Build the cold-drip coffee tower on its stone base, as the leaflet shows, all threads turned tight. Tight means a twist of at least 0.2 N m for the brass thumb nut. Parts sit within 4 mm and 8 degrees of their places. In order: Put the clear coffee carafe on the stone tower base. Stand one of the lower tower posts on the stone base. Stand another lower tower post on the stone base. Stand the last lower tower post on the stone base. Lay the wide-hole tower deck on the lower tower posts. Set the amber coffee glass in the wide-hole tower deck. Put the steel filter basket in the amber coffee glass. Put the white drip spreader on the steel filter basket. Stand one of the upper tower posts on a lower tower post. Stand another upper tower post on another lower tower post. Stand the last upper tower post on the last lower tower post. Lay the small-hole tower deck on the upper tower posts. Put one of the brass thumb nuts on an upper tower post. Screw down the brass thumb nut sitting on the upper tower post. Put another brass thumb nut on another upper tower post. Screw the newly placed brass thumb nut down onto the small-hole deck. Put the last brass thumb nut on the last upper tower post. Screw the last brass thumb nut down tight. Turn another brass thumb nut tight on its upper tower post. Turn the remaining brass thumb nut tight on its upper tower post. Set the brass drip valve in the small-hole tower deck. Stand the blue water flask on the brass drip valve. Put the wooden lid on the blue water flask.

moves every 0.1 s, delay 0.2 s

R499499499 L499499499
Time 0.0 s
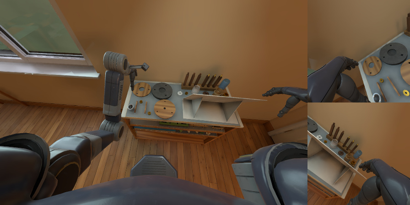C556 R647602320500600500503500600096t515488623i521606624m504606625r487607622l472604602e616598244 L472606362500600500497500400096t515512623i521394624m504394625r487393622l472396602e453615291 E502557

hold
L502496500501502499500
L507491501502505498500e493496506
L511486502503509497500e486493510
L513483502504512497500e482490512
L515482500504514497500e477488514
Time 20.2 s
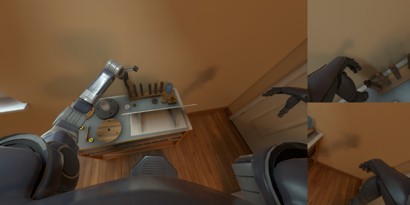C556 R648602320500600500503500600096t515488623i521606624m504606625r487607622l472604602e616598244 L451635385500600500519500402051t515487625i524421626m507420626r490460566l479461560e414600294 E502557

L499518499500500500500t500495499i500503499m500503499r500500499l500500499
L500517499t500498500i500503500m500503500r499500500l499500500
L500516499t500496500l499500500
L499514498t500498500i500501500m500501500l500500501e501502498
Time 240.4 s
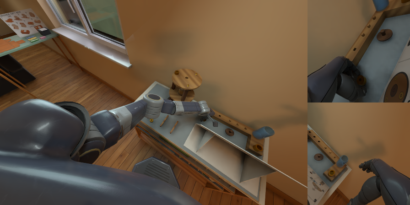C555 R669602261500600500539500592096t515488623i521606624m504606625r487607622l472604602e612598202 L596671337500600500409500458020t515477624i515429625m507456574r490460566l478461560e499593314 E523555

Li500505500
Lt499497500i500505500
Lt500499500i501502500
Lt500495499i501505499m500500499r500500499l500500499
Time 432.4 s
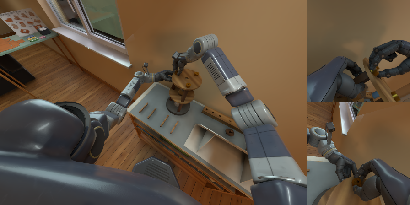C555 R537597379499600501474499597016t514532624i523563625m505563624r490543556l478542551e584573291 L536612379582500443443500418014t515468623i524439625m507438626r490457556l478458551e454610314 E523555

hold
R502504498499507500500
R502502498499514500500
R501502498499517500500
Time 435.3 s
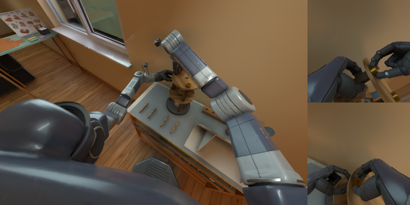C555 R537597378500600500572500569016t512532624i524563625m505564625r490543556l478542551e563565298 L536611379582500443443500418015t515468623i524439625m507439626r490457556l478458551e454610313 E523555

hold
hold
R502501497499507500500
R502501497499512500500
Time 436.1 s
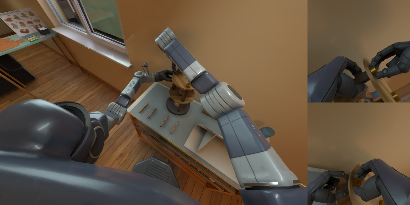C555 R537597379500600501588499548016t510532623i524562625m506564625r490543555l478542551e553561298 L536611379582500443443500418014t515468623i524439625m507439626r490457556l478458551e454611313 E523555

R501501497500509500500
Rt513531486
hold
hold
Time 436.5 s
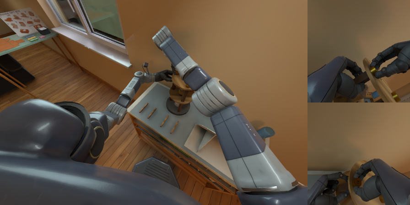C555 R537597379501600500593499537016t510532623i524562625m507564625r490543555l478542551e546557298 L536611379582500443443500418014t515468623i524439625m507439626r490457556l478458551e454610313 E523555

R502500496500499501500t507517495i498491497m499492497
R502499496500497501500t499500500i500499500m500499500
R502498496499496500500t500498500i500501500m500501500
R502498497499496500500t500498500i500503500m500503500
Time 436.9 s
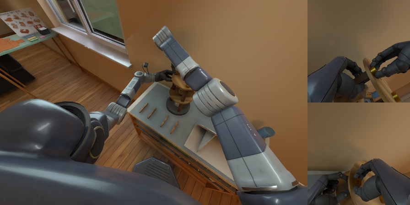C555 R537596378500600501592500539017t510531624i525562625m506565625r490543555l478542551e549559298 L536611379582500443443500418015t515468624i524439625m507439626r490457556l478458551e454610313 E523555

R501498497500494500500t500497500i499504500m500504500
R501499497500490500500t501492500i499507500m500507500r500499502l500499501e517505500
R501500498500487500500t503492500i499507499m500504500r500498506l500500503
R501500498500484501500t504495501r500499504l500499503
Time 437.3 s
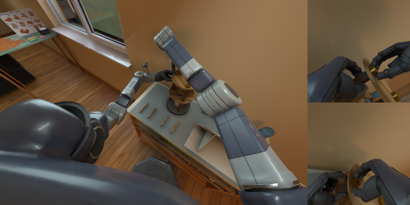C555 R537596378501600500587500549027t510527624i524568626m506569625r490543556l478542551e554560299 L536611379582500443443500418014t515468624i524439625m507439626r490457556l478458551e454610313 E523555

R501500498500483501500i500502500r500497504l501498506
R501499498500483500500r500499505
R500499498500483500500t501500500l500500503
R501499499500483500500l500500502
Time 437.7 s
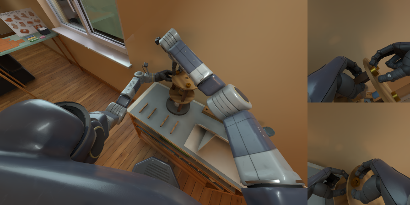C555 R537596378500600500572500569035t514521625i524573625m506572625r490539562l478539557e563565298 L536612379582500443443500418014t515468624i524439625m507439626r490457556l478458551e454610313 E523555

R501499499500483500500r500500502
R501499498500483500500
R501499498500483500500r500500501e517504495
R501500499500483501500l501500501
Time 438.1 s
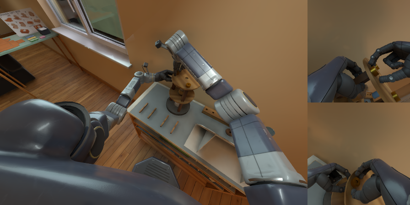C555 R537596378501600500552500586035t514521624i524572625m506572625r490540566l478539559e570568296 L536612379582500443443500418014t515468624i524439625m507439626r490457556l478458551e454610313 E523555

R501500499500483501500
R500499498500483500500
R500499498501483500500
R501499499501483501500
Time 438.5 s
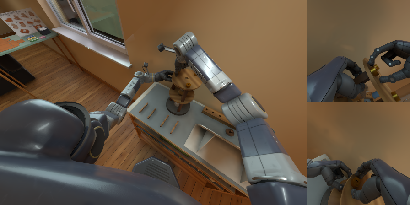C555 R537596378501600500524500597035t514521624i524572625m506572625r490540566l479539560e577570294 L536612379582500443443500418014t515468624i524439625m507439626r490457556l478458551e454610313 E523555

R501500499500483500500
R501499499500483500500
R500499498500484500500e508500497
R500499498500486500500
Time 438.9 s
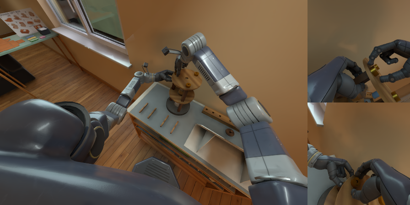C555 R537596378500600500501500600035t514521624i524572625m506572625r490540566l479539560e581572292 L536612379582500443443500418014t515468624i524439625m507439626r490457556l478458551e454610313 E523555

R500499499500489500500
R501499499500493501500
hold
R501500498500499500500
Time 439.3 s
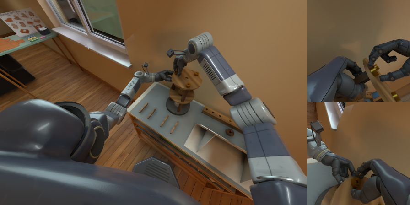C555 R537596378500600500484500599035t514521624i524572625m506572625r490540566l479539560e583572291 L536611379582500443443500418014t515468624i524439625m507439626r490457556l478458551e454610313 E523555

R500500498
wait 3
R500500499
R500501499
hold
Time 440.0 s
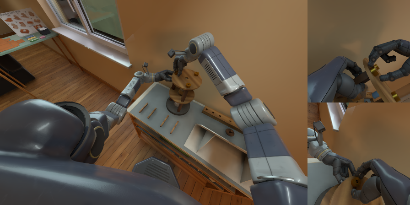C555 R537596378500600500483500599035t514521624i524572625m506572625r490540566l479539560e583572291 L536611379582500443443500418014t515468624i524439625m507439626r490457556l478458551e454610313 E523555

Lt501477492i498512496m499514493
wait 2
R500498499t501509500i500492500m500492500
Rt501512500i500488500m500488500
R500498499500499500500t500509500i500491500m500492500
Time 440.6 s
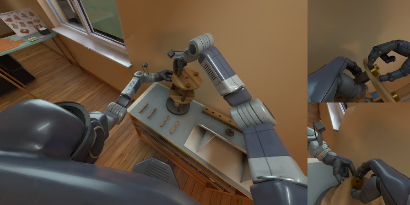C555 R537596378500600500483500599032t515523625i524571625m506570625r490540566l479539560e583572291 L536611379582500443443500418015t515469624i524439625m507439625r490457556l478458551e454610313 E523555

R500499499t501508498i499496499m500497499r500500499l500500499 Lt501478492i499511496
Rt502521492i498492496m499492495r500500497l500500497 Lm498513493
Rt504533485i497486494m499486492
Rt504533486r500500497
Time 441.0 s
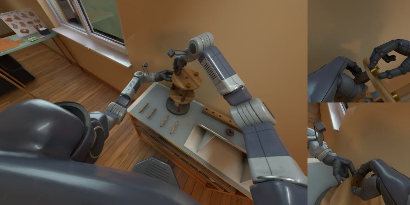C555 R537596378500600500482500598019t515529624i524564625m506564625r490540565l479539559e583572291 L536612379582500443443500418015t515469624i525439625m507439625r490457556l478458551e454610313 E523555

Rt504532486i498484494m499485493r500500497l501501498 Lt502477491m499514493
Rl501501498
Rr500500497l501501498 Lt502476491i497512496
R500499499r500500497l500500498 Lt502475490i497513495
R500501499 Lm500515492
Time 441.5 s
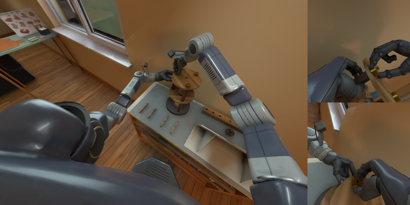C555 R537597378500600500482500598017t514531624i524564625m505563624r490540559l479540554e583572291 L536611379582500443443500418014t514468623i524439625m505439625r490457556l478458551e454610313 E523555

R500502499r500501497l500500498
hold
R501501499500504500500
R501500499500511500500t506532486r499501499l500501498
R500501499500515500500
R500501499500517500500
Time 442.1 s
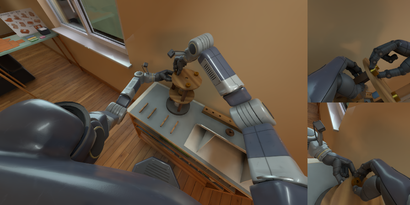C555 R537597379500600500489500599017t513531624i524563625m505563624r490541557l479541552e582573292 L536611379582500443443500418014t515468623i524439625m506439625r490457556l478458551e454610314 E523555

R500501498500517500500i497485495m500484493r500502499
R501501499500517499500
R502500499500513499500
R502501498500507500500t511532485
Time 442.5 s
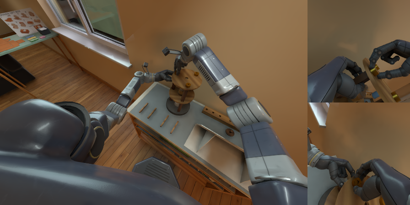C555 R537597379500600500511500599017t511531624i524562624m505565625r490542556l478541551e579572293 L536611379582500443443500418014t515468623i524439625m506439625r490457556l478458551e454610314 E523555

hold
hold
R502501499499503500500
R502501499499505500500
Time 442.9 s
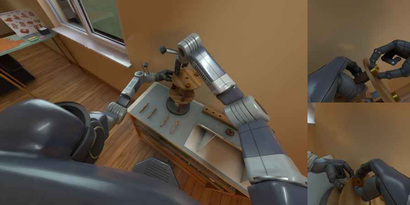C555 R537597378500600501519499598016t510532623i524562624m505565625r490543556l478541551e578572293 L536611379582500443443500418014t515468623i524439625m506439625r490457556l478458551e454610314 E523555

Rt513532486m500482492
Li498515495
hold
hold
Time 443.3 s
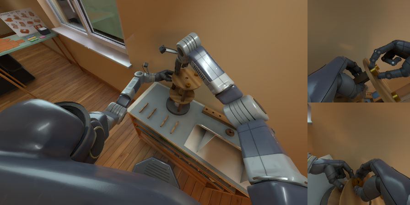C555 R537597379500600500523500597016t511532623i524562624m506564625r490543556l478541551e577571294 L536611379582500443443500418014t515468623i525439625m506439625r490457556l478458551e454610314 E523555

R501500498500499500500t507517495i498493498m500491497e501497501
R501499498500497500500t499500500i499500500m500499500e503497500 Lt502477491i497514494
R501499498500496500500t499499500i500501500m500501500
R502498498500496500500t500498500i500503500m500503500 Lt501478492i497513495m499515493
R501498499500494500500t501498500i500504500m500504500 Lt502476491
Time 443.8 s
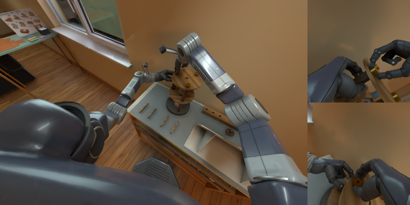C555 R537597378500600500520500598019t511530624i524563625m506565625r490543556l478541551e578571293 L536612379582500443443500418014t515468623i524439625m506439625r490457556l478458551e454610313 E523555

R501498499500492500500t501492500i500507500m500507500r500499502l500499501 Lt502474490i497514494m500515492
R500499498500489500500t503492500i499508500m500504500r500497503l500498505
R500500498500486500500t503494500i499504500r500498506l500499504
R500500499500486500500t503499500r500499504l500499503 Li498515495
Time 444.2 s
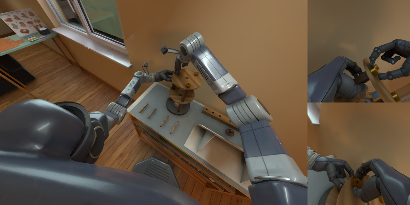C555 R537596378500600500507500600033t512523624i524570625m506572625r490542558l478540552e580571293 L536612379582500443443500418014t515468623i523439625m507439625r490457556l478458551e454610313 E523555

R501499499500488500500l501499504 Lt502473489m498516492
R500499499501491501500i500500501r500501504l501499504 Li498515494
R500499498501494500500l501500504 Li497515494
R500499498500497500500m501500500r500500502 Lt502474490i497514494m498515492
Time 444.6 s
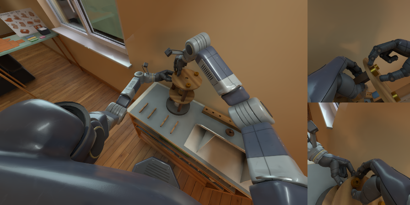C555 R537596379500600500490500599035t515522624i523571625m506572625r490540562l478539557e582573292 L536612379582500443443500418014t515468623i524439625m507439625r490457556l478458551e454610313 E523555

Rr500500502
Rr500499501 Lt502475491i498513495m499514493
hold
Rt500503501i500495500m500496500
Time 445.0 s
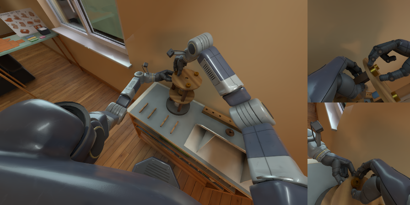C555 R537596379500600500486500599035t515522624i524572626m507572625r490540566l479539560e582573291 L536612379582500443443500418014t514469624i524439625m506439625r490457556l478458551e454610313 E523555

R500500498500498500500t500511501i500488500m500488500
R499500498500496500500t500511500i500491500
Rt500506500i500493500m500495500
Rt501506498i499495498m499497498
Rt502520493i498489496m499491495r500500498l500500498
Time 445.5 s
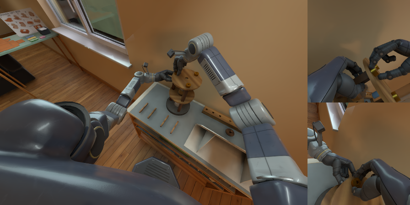C555 R537596379500600500482500598020t515528625i524564626m507563626r490540566l479539560e582573291 L536612379582500443443500418014t515469624i524439625m506439625r490457556l478458551e454610313 E523555

Rt504532487i497483493m499485493r500500497
Rt504535485i497481493m499484493l501500497
Rm499484493r500500497
Rt505534485r500500497l501501497 Lt502476491
R500501498
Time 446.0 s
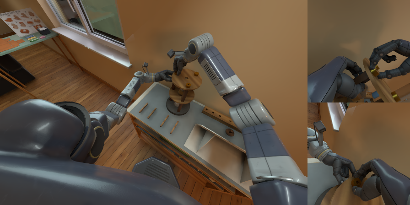C555 R537597378500600500482500598017t513530624i523563626m505562625r490540563l479539557e582573291 L536612379582500443443500418014t515469624i524439625m506439625r490457556l478458551e454610313 E523555

R501502498r500500497l500500498
Rt506532486l500500498
R501501499500501500500r500501497l500500498
R500501499500507500500
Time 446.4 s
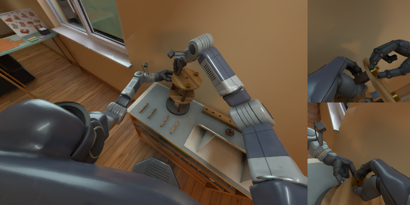C555 R537597378500600500482500598017t513531624i523563626m505562625r490540559l479540554e583573291 L536612379582500443443500418014t515469624i524439625m506439625r490457556l478458551e454610314 E523555

R500501498500514500500t506531487m500485493l500501498
R500501498500516500500e495495504
R500501499499517500500t508530487i498483493r499501499
R501501498499517499500
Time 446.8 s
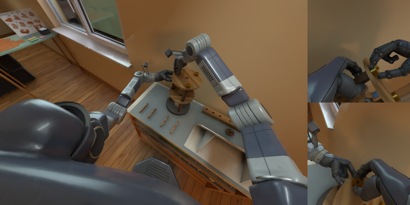C555 R537597378500600501498499600017t511530624i523562625m506563625r491541557l479541552e581572292 L536612379582500443443500418014t515469624i524439625m506439625r490457556l478458551e454610314 E523555

R502501498500516499500t509530488i498485494r499501499l500501499
R501501498500510500500i497486495r500501499
R502501498t511531487m499483492
Rm499482492
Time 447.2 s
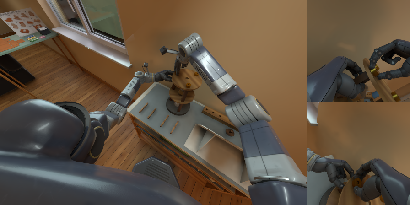C555 R536597378500600500519500598016t510531624i524560625m506564625r490542556l478542551e579571293 L536612379582500443443500418014t515469624i524439625m506439625r490457556l478458551e454610313 E523555

hold
R502501498500502500500t512530488r500501500
R502501498500505500500
R502501498499508500500
Rt513530488
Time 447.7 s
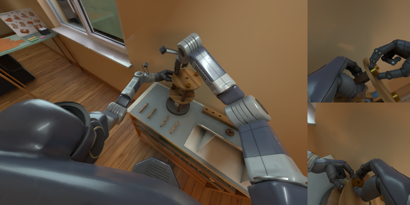C555 R536597378500600501520499598016t510531624i524560625m507564625r490543556l478542551e578571293 L536612379582500443443500418014t515469624i524439625m506439625r490457556l478458551e454610313 E523555

hold
hold
R501499498500500500500
Rt513530488
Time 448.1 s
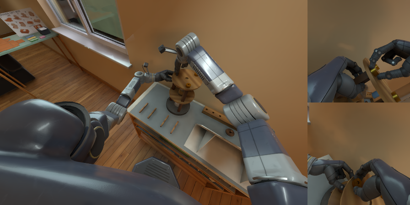C555 R536597379500600500525500597016t511530624i524560625m507564625r490543556l478542551e577571294 L536612379582500443443500418014t515469624i524439625m506439625r490457556l478458551e454610313 E523555

hold
hold
R500499498500500500500
hold
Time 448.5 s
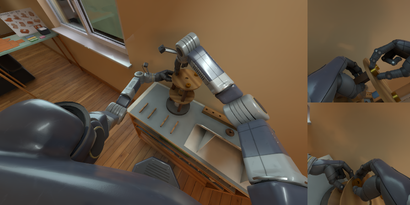C555 R536597378500600500524500597016t514530624i524560625m507564625r490543556l478542551e577571294 L536612379582500443443500418014t515469624i524439625m506439625r490457556l478458551e454610313 E523555

hold
R501499498
Rt508521493i498490497m499487495
R502501498500500500500t502506499i499497499m500496499
R502502497500499500500t500499500i500501500m500501500
R502500497500498500500t500498500i500502500m500502500 Lt502475491i497514495m499513494
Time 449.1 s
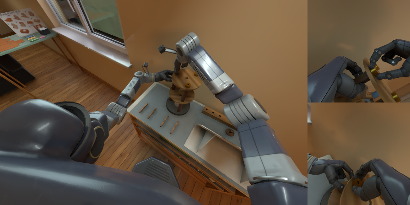C555 R536597379500600500523500597017t514530624i524560625m507564625r490543556l478542551e577571294 L536612379582500443443500418014t515469624i524439625m506439625r490457556l478458551e454610313 E523555

R502499498499497500500t500497500i500503500m500503500
Rt500496500i500505500m500504500
Rt501493500i500510500m499508500r500500503l500499501
Ri499510500m499505500r500498506l501498505
